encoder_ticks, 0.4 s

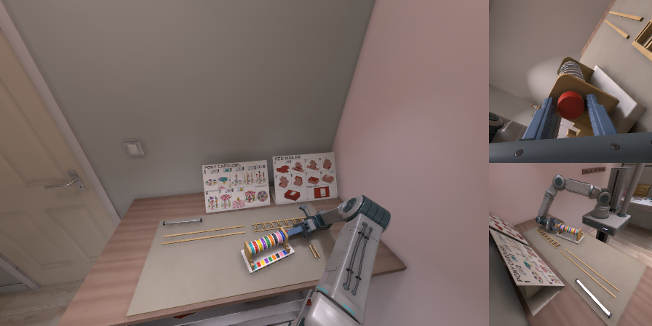R joints 54 69 22 83 31 105 89, 454 -146 83, -22 98 0, 54 12 -84, 42. Torso joints 542. Base. Camera 12 133 739, 85 -16 -50, -18 -98 0
2658,2837,2295,2991,2396,3239,3058,42,542,0,0,2048

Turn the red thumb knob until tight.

2750,2887,2446,2989,2302,3192,2603,42,543,0,0,2048
